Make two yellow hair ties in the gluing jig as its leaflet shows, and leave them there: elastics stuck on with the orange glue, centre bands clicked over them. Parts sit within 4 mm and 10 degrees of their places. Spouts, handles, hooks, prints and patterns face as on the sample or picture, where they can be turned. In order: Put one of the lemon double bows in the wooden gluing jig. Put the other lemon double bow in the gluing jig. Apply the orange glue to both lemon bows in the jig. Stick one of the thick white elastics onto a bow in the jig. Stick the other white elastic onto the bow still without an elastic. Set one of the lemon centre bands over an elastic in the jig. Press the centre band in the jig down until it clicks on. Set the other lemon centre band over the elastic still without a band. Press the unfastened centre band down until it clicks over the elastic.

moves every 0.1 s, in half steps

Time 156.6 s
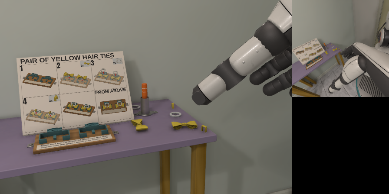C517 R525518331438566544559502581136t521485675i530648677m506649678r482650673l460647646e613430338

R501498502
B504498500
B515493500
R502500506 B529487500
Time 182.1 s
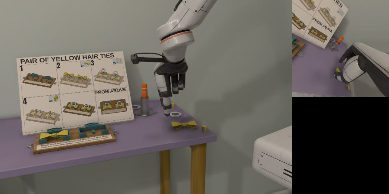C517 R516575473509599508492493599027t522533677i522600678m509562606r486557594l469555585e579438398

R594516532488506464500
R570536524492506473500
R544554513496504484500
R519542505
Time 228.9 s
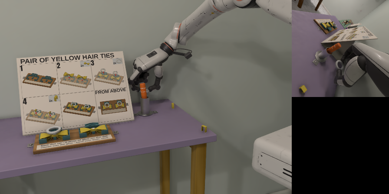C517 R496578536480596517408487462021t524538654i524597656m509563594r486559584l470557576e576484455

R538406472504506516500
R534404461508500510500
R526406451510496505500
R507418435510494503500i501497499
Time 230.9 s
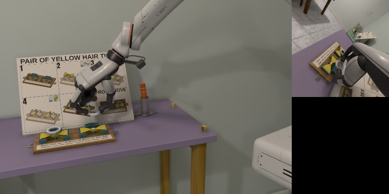C517 R452579471489598518411498455020t524539654i524596656m509564590r486561580l468559572e556462423

R488562492498498501500
R502536499499500503500
hold
R503498501
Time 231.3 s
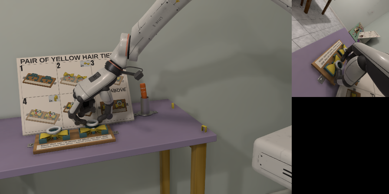C517 R450588469489598517411498455020t524539654i524596656m509564589r486561580l468559572e552467425

hold
hold
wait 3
R500502500504500499500
R497504499507500497500
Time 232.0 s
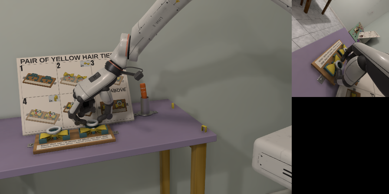C517 R450589470489598517411498455020t524539654i524595656m509564589r486561580l468559572e552468425

R499506498
R502504499502500499500
hold
hold
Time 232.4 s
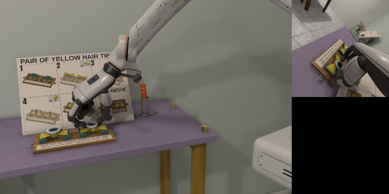C517 R450590470490598520411500455019t524539654i524595656m509564589r486561580l468559572e551468424

hold
R504498499t500502500i500498500
R504500499t500499500i500499500
Ri500501500
R502498499t500498500i500502500
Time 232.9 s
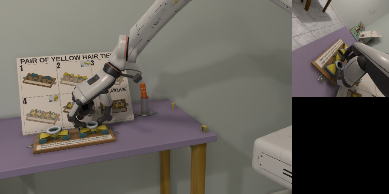C517 R450590470490598520411500455021t524537654i524596656m509564589r486561580l468559572e551468424

R502496499t500498500i500503500
R502492499t500497501i500503500
R502484499t500497500
R502478499m500499505r500499502l501498503
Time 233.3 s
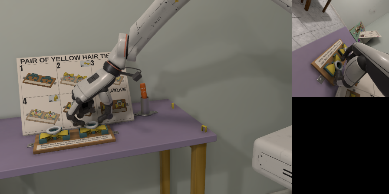C517 R450588470490597520411500455026t524534655i524600656m509564590r486561580l468559572e552467424

R502476499t499498500i499501500m500498510r500499505
R504478499m500498511r500498505l501497508
R502484499m500500509r500498509l500499505
Rm499500506r500499506l501499504
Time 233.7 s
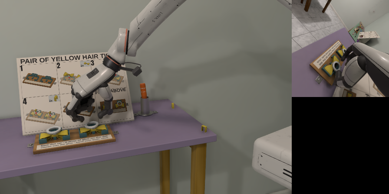C517 R450585469490597520411500455027t523533655i523600656m509562602r486558588l469556580e553465423

Rr500501505l501500502
Rm500500502r500500503l501500502
Rr500500503l500500502
Rr500499502l500500503
Rr500499502
hold
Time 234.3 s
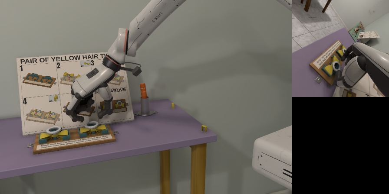C517 R450585469490598520411500455027t523533655i523600656m509562605r486557594l469556584e553466423

Rl501499501
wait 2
R515462500499506503500
R526434500498510505500
R522444500
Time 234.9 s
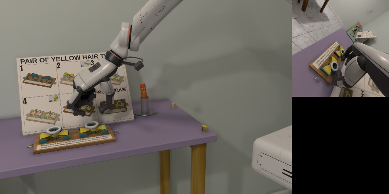C517 R452578470489597520409498458027t523533655i523600656m509562605r486557594l470555585e557460421

R510484498499502503500
R503502501500500500500
hold
hold
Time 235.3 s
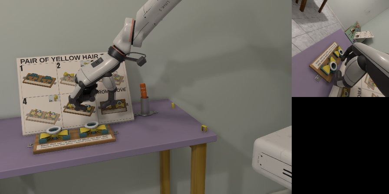C517 R453576470488597520409497459027t523533655i523600656m509562605r486557594l470555585e558459421

hold
Rt501497505i499506507
Rt500484516i497520518
Rt501471522i498537520
Rt502462515i500535512
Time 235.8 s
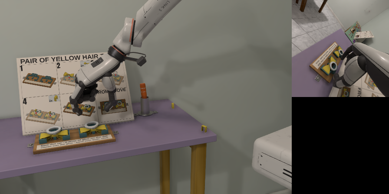C517 R453576470488597520409497459055t523516672i520624675m509562605r486557594l470555585e558459421

Rt500470504i501525501
Rt498483498i501510498
Rt497492498
hold
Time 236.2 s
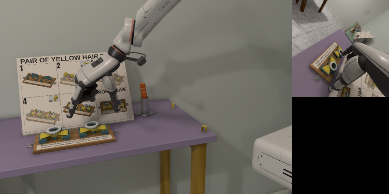C517 R453576470488597520409498459097t523487676i521648676m509562605r486557594l470555585e558459421

hold
hold
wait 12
R528474500498510507500t499506502i500492502
R556454501496520512500t499512501i500486502
